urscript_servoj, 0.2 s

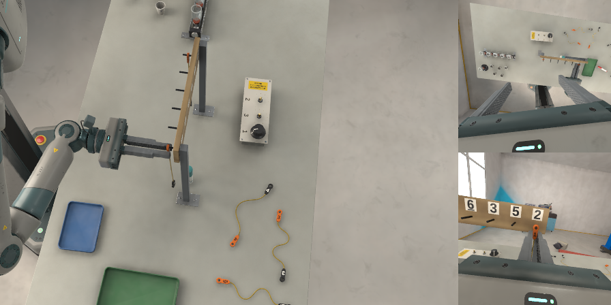R joints -12 45 -47 136 -71 -76 -93, 452 -307 311, 96 -27 0, -27 -96 0, 11. L joints 139 16 -105 83 -44 97 -116, 521 42 764, 0 0 -100, 0 -100 0, 128. Torso joints 930. Base. Camera 464 -933 1652, 10 41 -91, 99 -14 5
servoj([-0.2135, 0.7811, -0.8168, 2.3753, -1.2368, -1.3223, -1.6224]) # right
rq_move(233) # right
servoj([2.4337, 0.2866, -1.8288, 1.4544, -0.7607, 1.6965, -2.0303]) # left
rq_move(0) # left
set_torso([0.930])
set_base([0.000, 0.000, 0.0000])

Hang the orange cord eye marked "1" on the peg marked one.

servoj([-0.2487, 0.7737, -0.8535, 2.3944, -1.2987, -1.3485, -1.6228]) # right
rq_move(255) # right
servoj([2.4329, 0.2880, -1.8294, 1.4596, -0.7616, 1.6930, -2.0283]) # left
set_torso([0.931])
set_base([0.000, 0.000, 0.0003])
